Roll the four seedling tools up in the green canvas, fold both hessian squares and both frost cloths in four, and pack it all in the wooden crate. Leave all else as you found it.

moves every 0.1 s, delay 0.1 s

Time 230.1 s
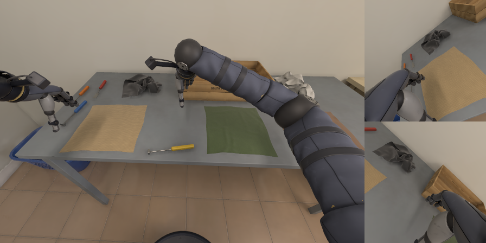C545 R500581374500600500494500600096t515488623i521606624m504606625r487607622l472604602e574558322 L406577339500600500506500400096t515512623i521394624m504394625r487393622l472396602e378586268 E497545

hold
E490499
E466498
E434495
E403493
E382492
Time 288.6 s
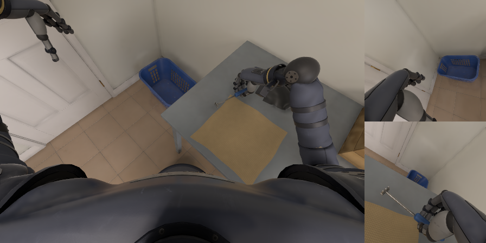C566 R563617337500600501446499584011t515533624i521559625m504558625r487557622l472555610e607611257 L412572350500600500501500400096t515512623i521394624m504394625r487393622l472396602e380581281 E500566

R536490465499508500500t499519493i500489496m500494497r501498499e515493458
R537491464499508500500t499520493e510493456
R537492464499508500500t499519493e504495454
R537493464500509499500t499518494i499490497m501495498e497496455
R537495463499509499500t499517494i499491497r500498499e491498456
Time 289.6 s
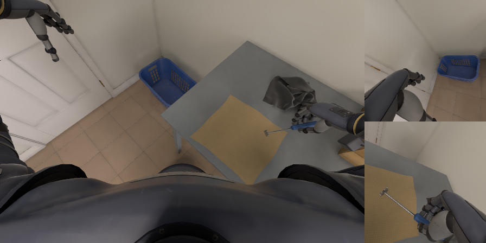C566 R604610296500600500476500597011t515533624i521559625m504558626r488558622l472555610e601608211 L412572350500600500501500400096t515512623i521394624m504394625r487393622l472396602e380581281 E500566

R535501459500511500500t499515495r500497499
R534502459499511499500
R533501458499511499500t499518493i500490496m500494497
R532501458499512500500
R531502457500512500500t499519493
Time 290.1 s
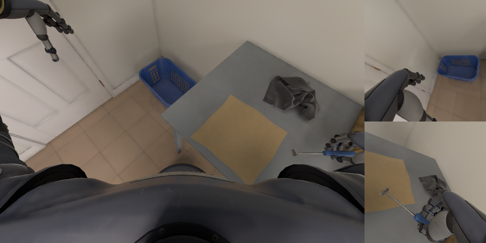C566 R622610274500600500498500600010t515533624i521559625m504558625r487557622l472555610e588606197 L412572350500600500501500400096t515512623i521394624m504394625r487393622l472396602e380581281 E500566

R531502457500512500500t500522492i499489496m501494497r501497499
R530501457499512500500t500523491i499488496m501493497
R530501457499512500500e490496490
R529502457499513500500
R529502457499513500500
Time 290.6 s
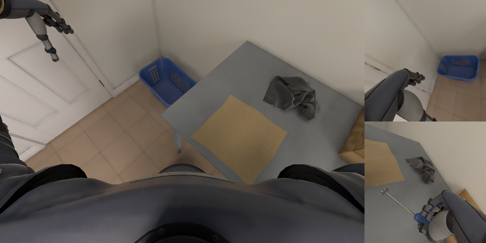C566 R639611250500600500521500598010t515533624i521559625m504558625r488557622l472555610e581604190 L412572350500600500501500400096t515512623i521394624m504394625r487393622l472396602e380581281 E500566

R528502456500512499500t500520493
R527502456500512499500
R527502456499512500500t499518494i499490496m500494497
R526502457499511500500t499517494
R524503459499509499500i499491497r500498499
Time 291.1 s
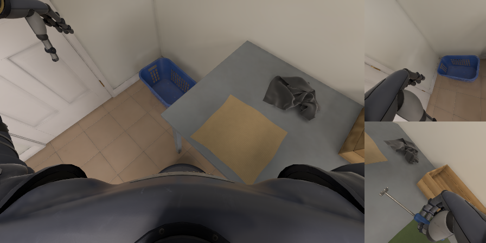C566 R654612225499600500543500590010t515533624i521559625m504558625r488557622l472555610e579599185 L412572350500600500501500400096t515512623i521394624m504394625r487393622l472396602e380581281 E500566

R521504462500508499500i500491497m500495498e504495497
R519507464500508500500t500519493i500490496r500498499
R517512466499507500500i500489496m500494497
R516517468499506500500
R514520469500505499500t500520493
